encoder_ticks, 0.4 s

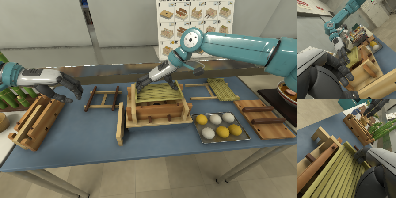R joints 107 32 -98 81 119 -58 -49, 566 -86 154, 9 -3 -100, 1 100 -3, 96, tips 12 -26 113, 21 130 107, 4 129 109. L joints 93 67 -79 98 138 -57 -62, 502 212 206, 8 -40 -91, -17 90 -41, 20, tips 15 -29 124, 23 -64 125, 7 -64 126. Torso joints 240. Base. Head -5 45. Camera 177 -8 497, 71 -7 -70, -9 -100 0
3269,2407,934,2968,3397,1390,1486,96,12,-26,113,21,130,107,4,129,109,3102,2806,1152,3167,3620,1405,1340,20,15,-29,124,23,-64,125,7,-64,126,240,0,0,2048,1986,2555

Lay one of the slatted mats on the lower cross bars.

3262,2410,933,2972,3391,1398,1486,96,26,-58,77,21,146,91,3,157,85,3102,2807,1152,3168,3620,1405,1340,20,15,-29,124,23,-64,125,6,-64,126,240,0,0,2048,1985,2556
